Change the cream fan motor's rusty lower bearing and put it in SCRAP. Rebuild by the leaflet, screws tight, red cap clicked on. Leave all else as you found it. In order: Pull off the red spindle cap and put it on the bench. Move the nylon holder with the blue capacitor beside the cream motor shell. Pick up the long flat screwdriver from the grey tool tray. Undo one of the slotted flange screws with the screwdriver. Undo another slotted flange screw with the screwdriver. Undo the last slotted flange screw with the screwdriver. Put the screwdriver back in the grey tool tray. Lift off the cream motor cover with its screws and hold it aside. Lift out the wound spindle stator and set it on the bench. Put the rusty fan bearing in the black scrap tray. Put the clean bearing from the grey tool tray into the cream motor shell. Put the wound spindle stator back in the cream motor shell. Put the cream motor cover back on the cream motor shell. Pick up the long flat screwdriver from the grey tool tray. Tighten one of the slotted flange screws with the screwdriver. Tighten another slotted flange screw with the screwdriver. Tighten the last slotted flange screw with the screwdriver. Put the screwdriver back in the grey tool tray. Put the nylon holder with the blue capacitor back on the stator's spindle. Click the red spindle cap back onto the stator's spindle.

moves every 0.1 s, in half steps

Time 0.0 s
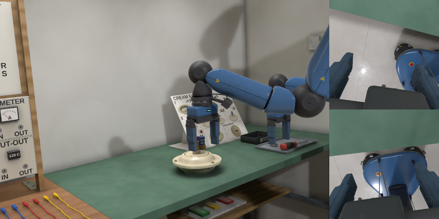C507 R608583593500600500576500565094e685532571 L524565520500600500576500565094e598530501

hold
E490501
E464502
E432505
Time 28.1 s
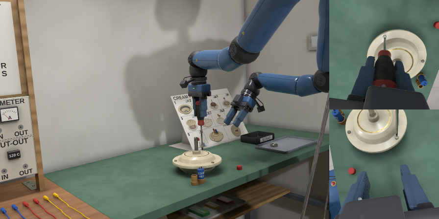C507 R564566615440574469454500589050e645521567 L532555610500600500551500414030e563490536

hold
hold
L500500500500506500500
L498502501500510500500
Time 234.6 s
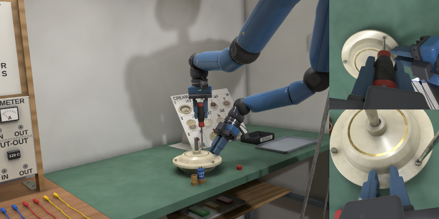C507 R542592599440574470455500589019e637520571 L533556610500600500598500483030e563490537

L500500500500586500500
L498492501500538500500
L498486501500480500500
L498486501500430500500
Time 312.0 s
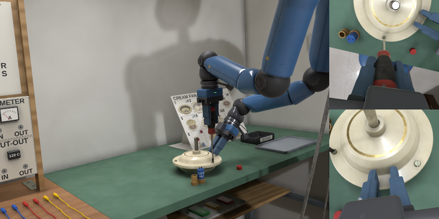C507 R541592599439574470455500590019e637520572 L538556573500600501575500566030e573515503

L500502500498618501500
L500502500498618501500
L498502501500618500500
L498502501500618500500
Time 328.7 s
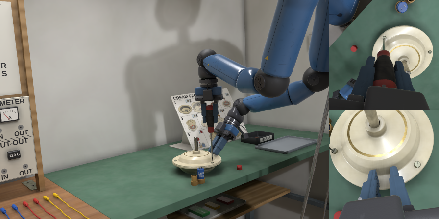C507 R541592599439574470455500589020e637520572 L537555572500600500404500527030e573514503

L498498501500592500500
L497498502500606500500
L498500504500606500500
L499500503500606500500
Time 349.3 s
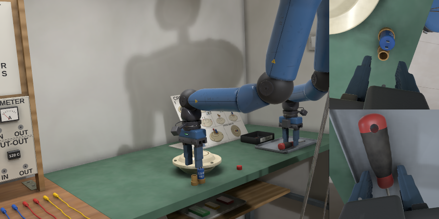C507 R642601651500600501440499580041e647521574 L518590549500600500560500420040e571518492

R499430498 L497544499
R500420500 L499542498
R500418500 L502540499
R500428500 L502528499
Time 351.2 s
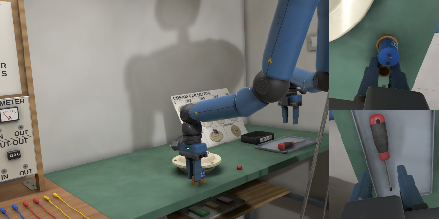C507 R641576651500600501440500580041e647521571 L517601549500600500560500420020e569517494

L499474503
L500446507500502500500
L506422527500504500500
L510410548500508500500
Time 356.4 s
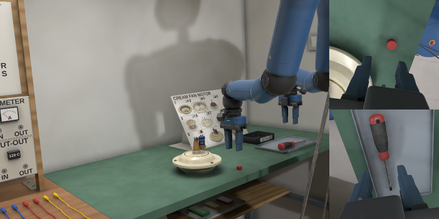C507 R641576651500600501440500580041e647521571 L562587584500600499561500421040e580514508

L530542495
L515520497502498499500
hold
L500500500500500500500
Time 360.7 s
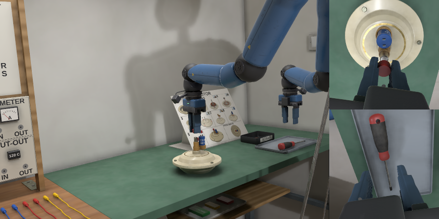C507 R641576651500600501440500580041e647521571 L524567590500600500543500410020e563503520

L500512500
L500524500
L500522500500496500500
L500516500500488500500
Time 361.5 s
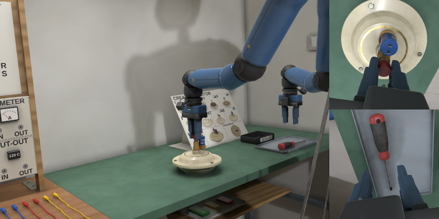C507 R642576651500600501440500580041e647521571 L524574590500600500565500424020e562503521

L500514500500484500500
L500516500
L501516497
L501516497
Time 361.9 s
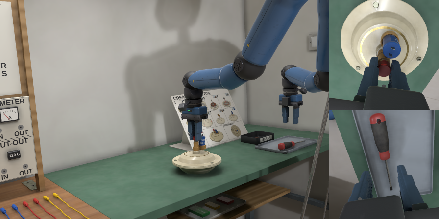C507 R642576651500600501440499580041e647521571 L524575590500600500570500429020e562502522

hold
hold
L499510498
L501504497
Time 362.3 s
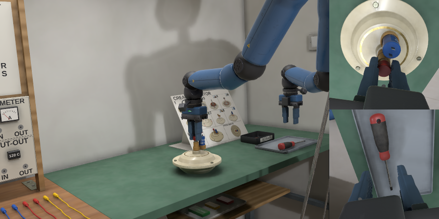C507 R642576651500600501440499580041e647521571 L524575590500600500570500429020e562502522

L500500500
L500496500
L500494500
hold
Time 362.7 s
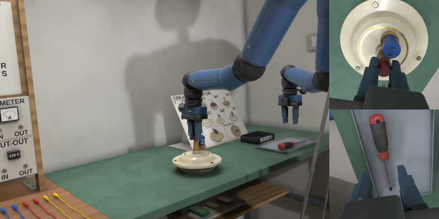C507 R641576651500600501440500580041e647521571 L524575590500600500570500429020e562503521

hold
L502498499
hold
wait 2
L500500500
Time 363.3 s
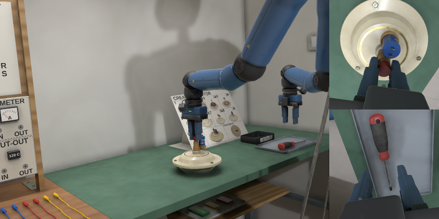C507 R641576651500600501440500580041e647521571 L524575590500600500570500428020e562503521

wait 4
L500500500500500500530
hold
hold
hold
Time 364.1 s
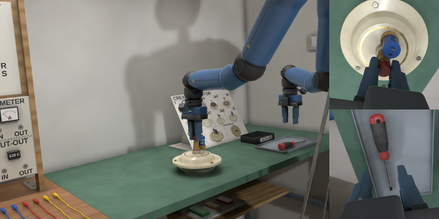C507 R641576651500600501440500580041e647521571 L524575590500600500570500428020e562503521

hold
hold
hold
hold
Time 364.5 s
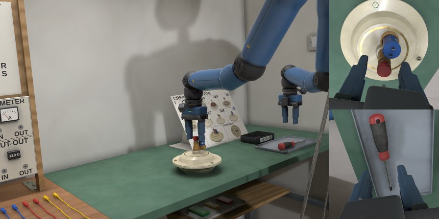C507 R641576651500600501440500580041e647521571 L524575590500600500570500428050e562503521

L501482497
L499452496
L494428480500500500520
L485418448
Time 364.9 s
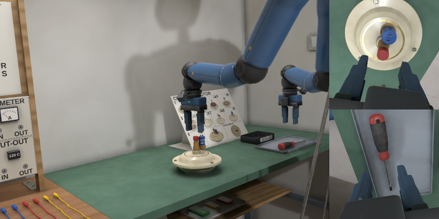C507 R641576651500600501440500580041e647521571 L523563587500600500570500428050e563505519

L482428433
L484448439
L488468460
L495488482
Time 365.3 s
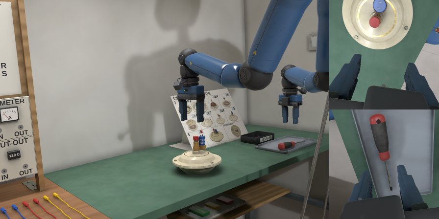C507 R641576651500600501440499580041e647521571 L520553576500600501570500428070e564509511

hold
hold
hold
L500498500
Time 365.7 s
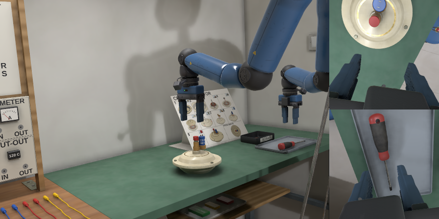C507 R641576651500600501440500580041e647521571 L520553576500600500570500428070e564509511

hold
hold
hold
hold
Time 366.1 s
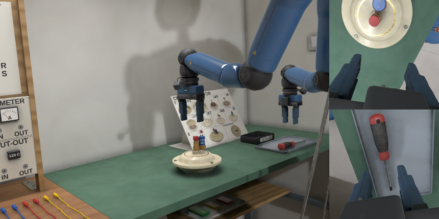C507 R641576651500600501440500580041e647521571 L520553576500600500570500428070e564509511

hold
hold
hold
hold
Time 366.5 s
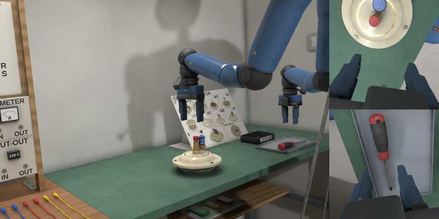C507 R641576651500600501440500580041e647521571 L520553576500600500570500428070e564509511

done
